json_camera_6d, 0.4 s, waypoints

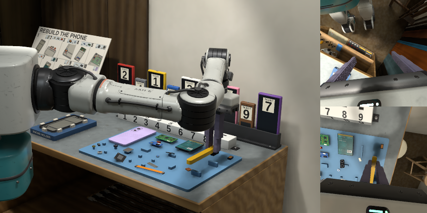R 153 116 1534, -2 95 31, 78 21 -59, 15. L -626 -28 1556, -1 95 31, -100 0 -3, 128. Camera 639, 1 -95 -31
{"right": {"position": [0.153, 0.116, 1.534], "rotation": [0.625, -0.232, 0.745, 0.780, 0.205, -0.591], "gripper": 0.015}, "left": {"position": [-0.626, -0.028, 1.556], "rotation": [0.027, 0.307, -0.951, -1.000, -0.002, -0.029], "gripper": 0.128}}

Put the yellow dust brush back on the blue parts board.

{"right": {"position": [0.164, 0.140, 1.535], "rotation": [0.625, -0.237, 0.743, 0.780, 0.200, -0.593], "gripper": 0.000}, "left": {"position": [-0.626, -0.028, 1.557], "rotation": [0.027, 0.307, -0.951, -1.000, -0.002, -0.029], "gripper": 0.128}}
